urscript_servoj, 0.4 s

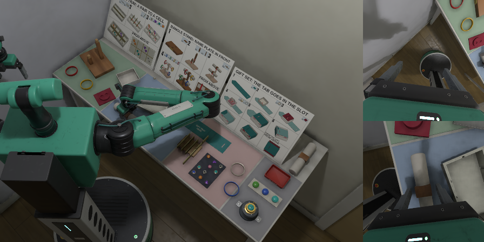R joints 74 60 -95 139 -117 72 32, 395 -191 43, 16 18 -97, 76 -65 0, 66. L joints -17 129 29 127 125 -74 48, 419 299 297, 0 0 -100, 0 -100 0, 110. Torso joints 596. Base. Camera -542 -501 1456, 53 2 -85, 2 -100 -1
servoj([1.2984, 1.0519, -1.6633, 2.4219, -2.0416, 1.2502, 0.5608]) # right
rq_move(103) # right
servoj([-0.2938, 2.2585, 0.5042, 2.2145, 2.1784, -1.2840, 0.8326]) # left
rq_move(0) # left
set_torso([0.596])
set_base([0.000, 0.000, 0.0000])

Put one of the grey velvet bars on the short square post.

servoj([1.2794, 1.0486, -1.6705, 2.4141, -2.0664, 1.2402, 0.5622]) # right
set_base([0.000, 0.000, -0.0002])
